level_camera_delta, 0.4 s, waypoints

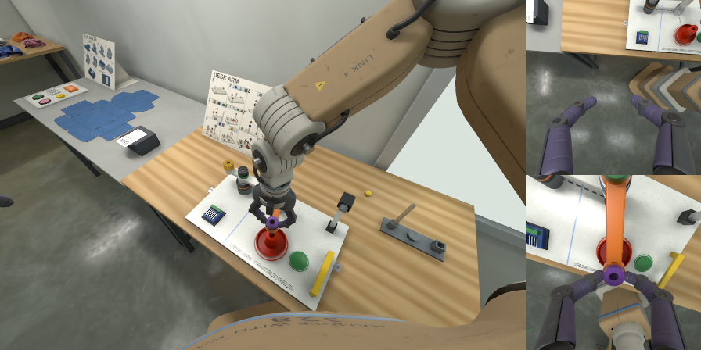R 25 451 236, 0 100 0, 96 0 -27, 25, tips 0 -20 146, 0 21 146. L -422 240 175, 14 95 27, 89 0 -45, 50, tips 0 34 146, 0 -33 147. Base. Head -13 49. Camera 1429, 0 75 66, 100 0 0

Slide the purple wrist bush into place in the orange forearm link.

R498500498500500500485t500516494i500477491 L500500500500500500499t500501500i500500500 B500500500
